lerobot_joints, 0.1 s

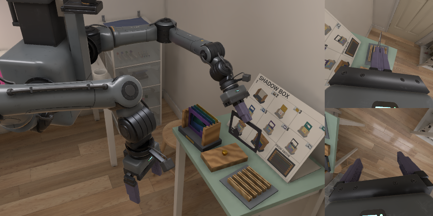R joints -11 130 21 124 -66 33 -13, 393 -357 345, 7 3 -100, -39 -92 -5, 94. L joints 89 35 -89 84 -39 -2 -90, 694 59 280, 53 -57 -63, -73 -68 0, 1. Torso joints 499. Base. Camera 516 -902 999, -12 80 -59, 99 15 1
{"right_j1.pos": -11.1, "right_j2.pos": 129.8, "right_j3.pos": 21.0, "right_j4.pos": 124.1, "right_j5.pos": -66.0, "right_j6.pos": 32.7, "right_j7.pos": -12.6, "right_grip.pos": 100, "left_j1.pos": 89.2, "left_j2.pos": 35.4, "left_j3.pos": -89.0, "left_j4.pos": 84.4, "left_j5.pos": -39.4, "left_j6.pos": -1.9, "left_j7.pos": -89.6, "left_grip.pos": 1, "t1.pos": 498.9, "forward.pos": 0.0, "left.pos": 0.0, "turn_left.pos": 0.0}

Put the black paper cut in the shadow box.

{"right_j1.pos": -11.0, "right_j2.pos": 129.9, "right_j3.pos": 21.1, "right_j4.pos": 124.0, "right_j5.pos": -66.1, "right_j6.pos": 32.9, "right_j7.pos": -12.7, "right_grip.pos": 100, "left_j1.pos": 89.0, "left_j2.pos": 44.8, "left_j3.pos": -88.9, "left_j4.pos": 95.9, "left_j5.pos": -39.4, "left_j6.pos": -3.2, "left_j7.pos": -88.2, "left_grip.pos": 0, "t1.pos": 497.4, "forward.pos": 0.1, "left.pos": 0.1, "turn_left.pos": 0.0}
